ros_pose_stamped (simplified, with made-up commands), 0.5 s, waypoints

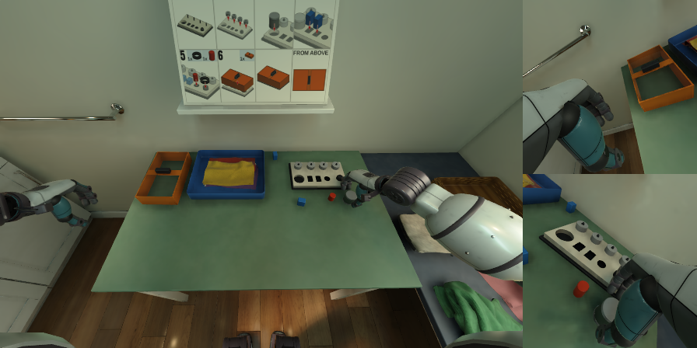R 568 -360 44, -1 -1 -100, 99 14 -1, 62, tips 21 17 153, 29 99 154, 6 99 155. L 440 548 161, -1 -1 -100, -97 -26 1, 56, tips 22 -19 154, 30 -96 155, 6 -96 155. Base. Head 0 52. Camera 170 0 693, 61 0 -79, 0 -100 0
right_pose: {position: {x: 0.5680, y: -0.3603, z: 0.0438}, orientation: {x: -0.655, y: -0.755, z: 0.006, w: 0.002}}
right_gripper: {position: 0.0616}
right_thumb: {thumb_x: 0.0212, thumb_y: 0.0171, thumb_z: 0.1531}
right_index: {index_x: 0.0294, index_y: 0.0990, index_z: 0.1543}
right_middle: {middle_x: 0.0057, middle_y: 0.0991, middle_z: 0.1547}
left_pose: {position: {x: 0.4397, y: 0.5484, z: 0.1610}, orientation: {x: 0.793, y: -0.609, z: -0.003, w: 0.005}}
left_gripper: {position: 0.0565}
left_thumb: {thumb_x: 0.0217, thumb_y: -0.0191, thumb_z: 0.1536}
left_index: {index_x: 0.0297, index_y: -0.0962, index_z: 0.1546}
left_middle: {middle_x: 0.0060, middle_y: -0.0958, middle_z: 0.1546}
base: {forward: 0.0000, left: 0.0000, turn_left: 0.000}
head: {pan: -0.002, tilt: 0.909}

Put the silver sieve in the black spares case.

right_pose: {position: {x: 0.5679, y: -0.3602, z: 0.0439}, orientation: {x: -0.655, y: -0.755, z: 0.006, w: 0.002}}
right_gripper: {position: 0.0454}
right_thumb: {thumb_x: 0.0213, thumb_y: 0.0250, thumb_z: 0.1531}
right_index: {index_x: 0.0303, index_y: 0.0908, index_z: 0.1543}
right_middle: {middle_x: 0.0057, middle_y: 0.0893, middle_z: 0.1547}
left_pose: {position: {x: 0.4397, y: 0.5484, z: 0.1609}, orientation: {x: 0.793, y: -0.609, z: -0.003, w: 0.005}}
left_thumb: {thumb_x: 0.0218, thumb_y: -0.0192, thumb_z: 0.1536}
left_index: {index_x: 0.0297, index_y: -0.0964, index_z: 0.1546}
left_middle: {middle_x: 0.0062, middle_y: -0.0952, middle_z: 0.1545}
